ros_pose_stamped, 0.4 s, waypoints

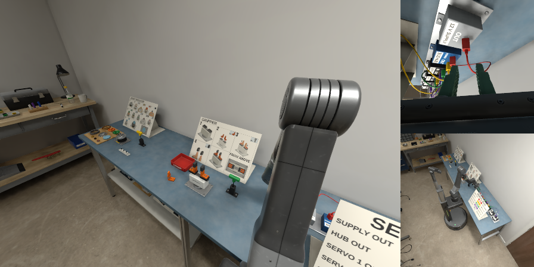R 527 -74 128, 33 -57 -75, 87 49 0, 28. Base. Camera -94 53 685, 71 50 -50, 58 -82 0
pose: {position: {x: 0.5269, y: -0.0742, z: 0.1281}, orientation: {x: 0.471, y: 0.809, z: -0.177, w: 0.304}}
gripper: {position: 0.0277}
base: {forward: 0.0000, left: 0.0000, turn_left: 0.000}

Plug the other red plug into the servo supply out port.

pose: {position: {x: 0.5173, y: -0.0579, z: 0.2161}, orientation: {x: 0.483, y: 0.833, z: -0.130, w: 0.237}}
gripper: {position: 0.0597}
base: {forward: 0.0000, left: -0.0001, turn_left: 0.000}
